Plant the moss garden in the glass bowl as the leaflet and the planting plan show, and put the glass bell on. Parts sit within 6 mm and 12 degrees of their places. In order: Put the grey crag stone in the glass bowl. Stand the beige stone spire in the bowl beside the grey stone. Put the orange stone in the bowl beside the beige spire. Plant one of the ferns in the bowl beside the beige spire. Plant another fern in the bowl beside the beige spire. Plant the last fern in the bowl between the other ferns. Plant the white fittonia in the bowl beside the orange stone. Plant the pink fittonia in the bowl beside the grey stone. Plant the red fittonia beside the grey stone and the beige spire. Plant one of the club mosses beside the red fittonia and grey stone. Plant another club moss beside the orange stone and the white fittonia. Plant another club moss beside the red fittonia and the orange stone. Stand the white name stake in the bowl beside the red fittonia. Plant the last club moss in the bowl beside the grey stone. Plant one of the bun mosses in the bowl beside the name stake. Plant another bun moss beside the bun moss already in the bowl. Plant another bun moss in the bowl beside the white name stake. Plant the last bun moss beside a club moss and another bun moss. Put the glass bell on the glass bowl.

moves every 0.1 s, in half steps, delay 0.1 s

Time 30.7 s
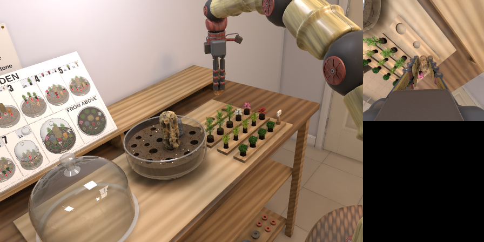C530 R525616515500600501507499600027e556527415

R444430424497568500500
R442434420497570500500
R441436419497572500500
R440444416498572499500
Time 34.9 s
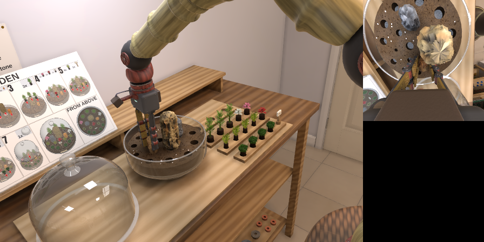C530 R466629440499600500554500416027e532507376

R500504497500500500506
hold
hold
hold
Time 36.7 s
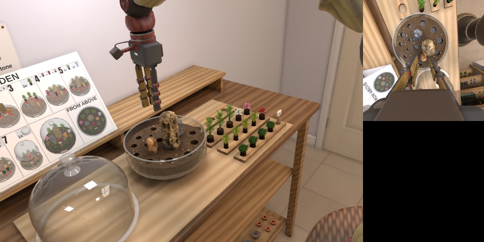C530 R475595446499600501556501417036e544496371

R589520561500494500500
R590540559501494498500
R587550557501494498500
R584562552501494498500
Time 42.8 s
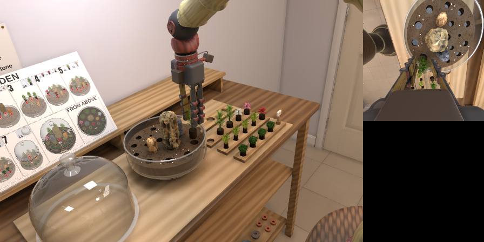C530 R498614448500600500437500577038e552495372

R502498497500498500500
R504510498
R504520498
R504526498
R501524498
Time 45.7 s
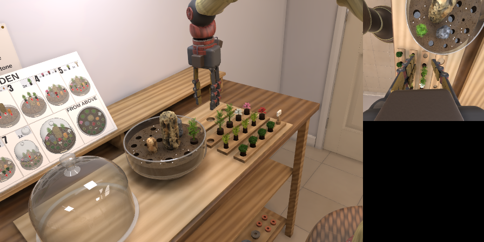C530 R515613471500600499416501554052e557501386

R544532555503478500500
R531528538503484500500
R519522524503488500500
R512516514503492500500
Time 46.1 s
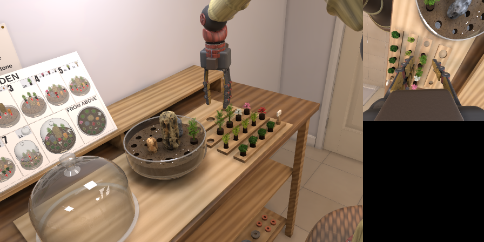C530 R523620482500600499409500541052e558506394

R505512506502494501500
R503506500
hold
R502496497
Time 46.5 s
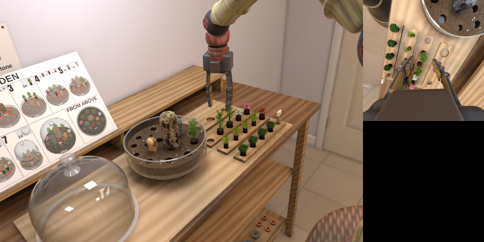C530 R524623484500600500407500538052e558508395

hold
R501498498
R501510498
R502524497
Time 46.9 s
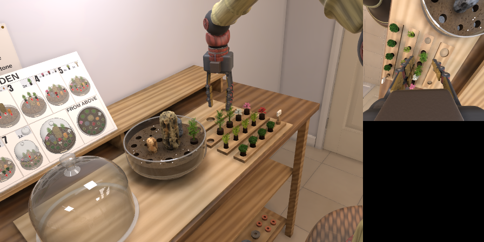C530 R524624484500600500407500538052e558508395

R502540497
R502550497
R502550497
R501540496
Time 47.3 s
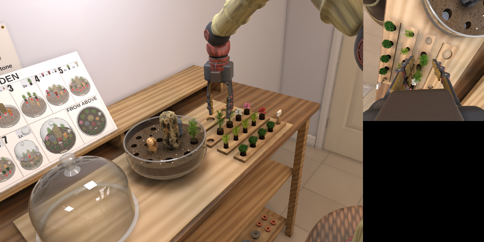C530 R525634484500600500407500538052e557512398

R500526497
R501518496501500498479
R502508497
hold
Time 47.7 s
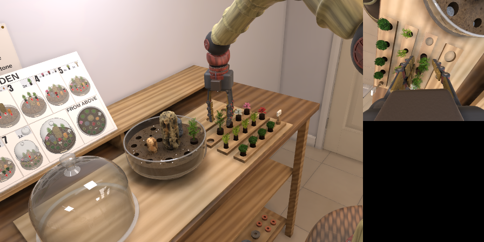C530 R525639484501600500407500538052e556514400

R501496498
hold
hold
hold
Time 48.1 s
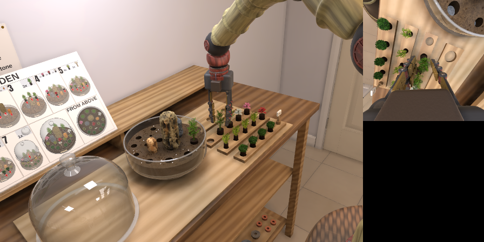C530 R525639484500600500407500538039e556514400

hold
R500494497
R500482497500500500492
R501464496500504500500
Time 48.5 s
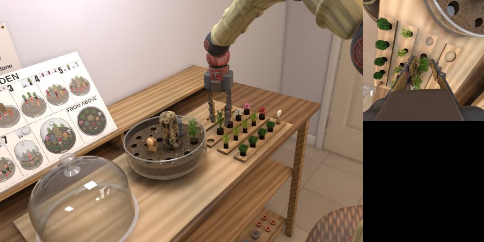C530 R525639484501600500407500538038e556514400

R496440489500520500500
R490422480500538500500
R477410468500558500500
R469408455500572500500
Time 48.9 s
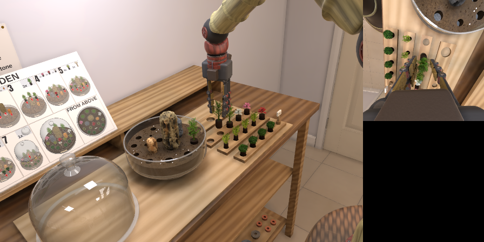C530 R523626482500600501417500555038e557509395

R462410447500580500500
R459414445497582500500
R457422441497584500500
R455426440497584500500
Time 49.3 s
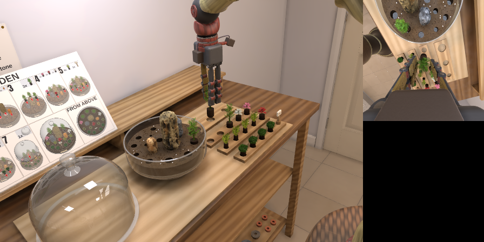C530 R513607470500600501468499595038e557498381

R454428438498586499500
R453432436498586499500
R452440434499588502500
R452444434499590502500
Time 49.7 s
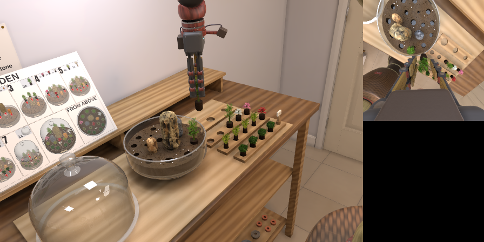C530 R503593457500600501531499595038e556492371

R450450433497592500500
R450458433498592499500
R450470433500594500500
R450484433499594502500
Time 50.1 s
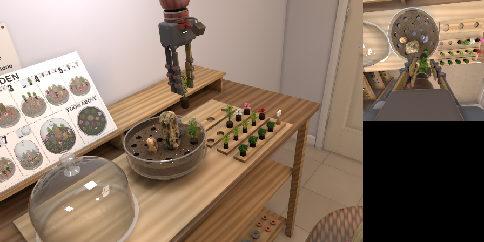C530 R492585443501600501584499555038e555488363

R453502433499594502500
R455522437499592502500
R460554446499584502500
R469578457499574502500
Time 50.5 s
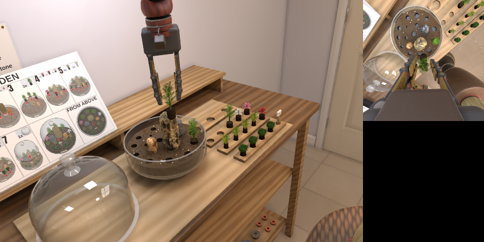C530 R482590431500600501600500492038e552488359

R481592471500554500500
R491588486500536500500
R499572492499518502500
R502550497500508503500
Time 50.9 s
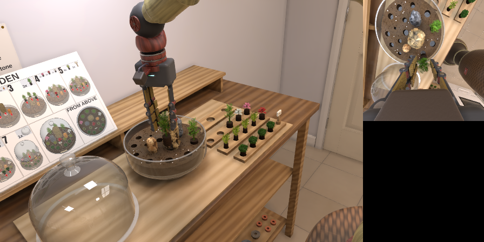C530 R479609427501600500593499463038e547492362

R504532498
R502520497
R501510498
hold
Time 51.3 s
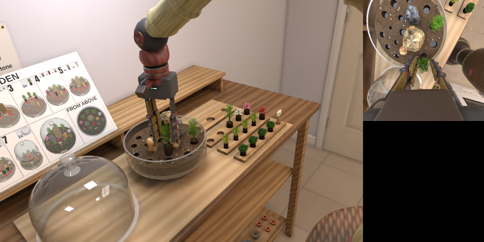C530 R479614427500600500593500462038e546494363

R501498498
hold
R502498497
R500508497
R500520497
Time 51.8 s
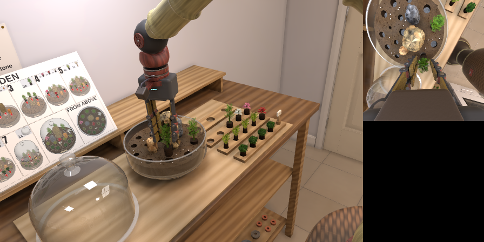C530 R479615427500600500593500462038e545494363

R500526497
R501524498
R501520498
R501516498
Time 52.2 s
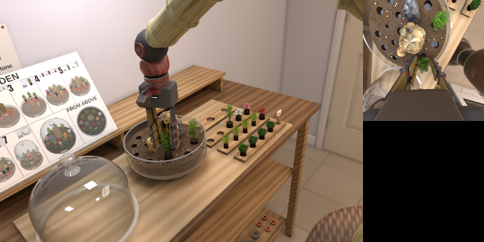C530 R478621427500600500593500463038e544496365

R501512498
R502508497500500500510
R502504497500500500507
hold
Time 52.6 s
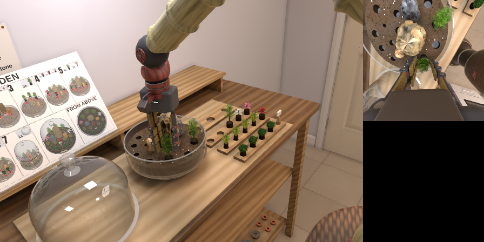C530 R478624427500600500593500462039e543497365

hold
hold
hold
hold
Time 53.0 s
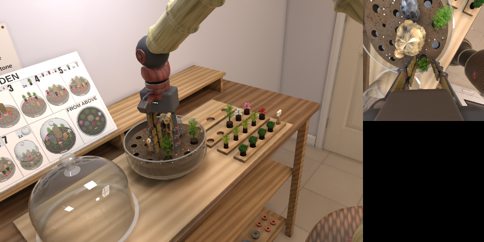C530 R478624427500600500593500462045e543497365

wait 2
R503482500
R501464498
R501434498
R503412500
R512394511500498500500
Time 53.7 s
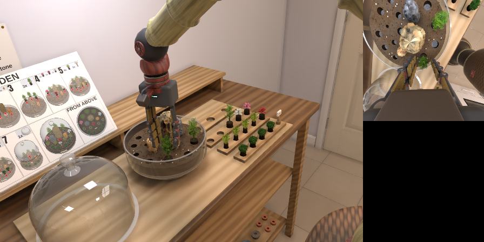C530 R478615427500600500593500462045e546493362

R523396522500496500507
R538412543500494500500
R554436562498492499500
R568466580498492499500
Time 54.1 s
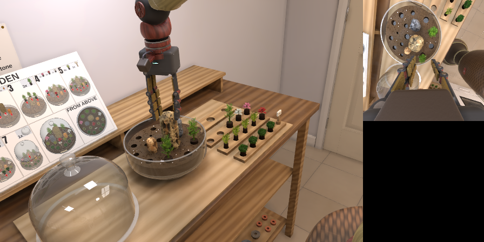C530 R484595433499600501594501466045e553489361

R575488590500490500500
R580508594501490498500
R579522591501490498500
R577534587501490498500
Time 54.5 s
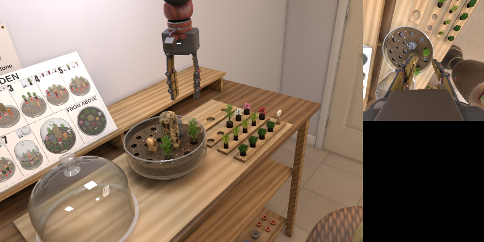C530 R500594452500600500596500472052e556492371

R576538586501490498500
R574544585503492500500
R573548583503492500500
R571554582503490500500
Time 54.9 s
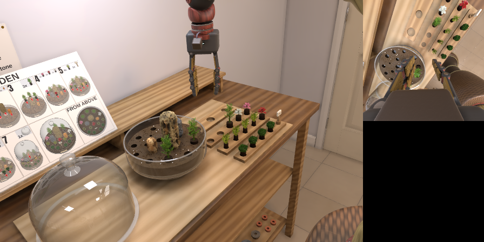C530 R514601469500600499598500478052e558496380

R571556580501490498500
R564558572501492498500
R555554563503492500500
R541544545
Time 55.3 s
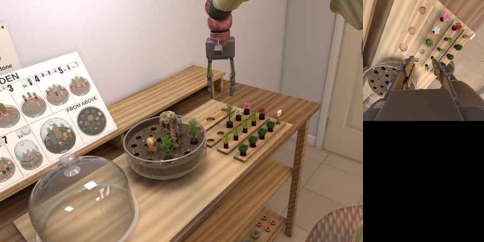C530 R528613486500600498599500485052e561505394

R529532529503496500500
R517522515503496500500
R511516508
R505508504
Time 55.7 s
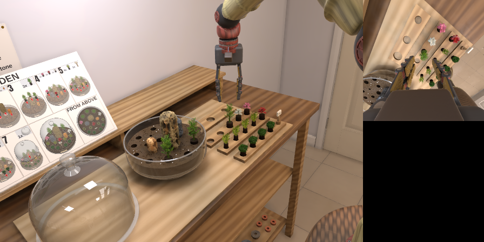C530 R535622494500600499599500489052e563512401

hold
hold
hold
R501508496
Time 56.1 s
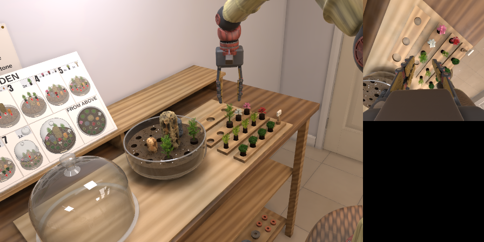C530 R535623495500600500599500489052e563512401

R501524496500498500500
R501542496
R500552497
R500550497
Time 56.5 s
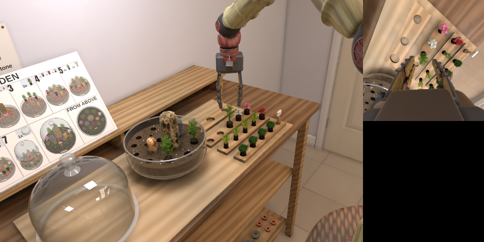C530 R535632495500600499599500489052e562515404

R501538496
R502526497
R502518497503500500478
R501508498
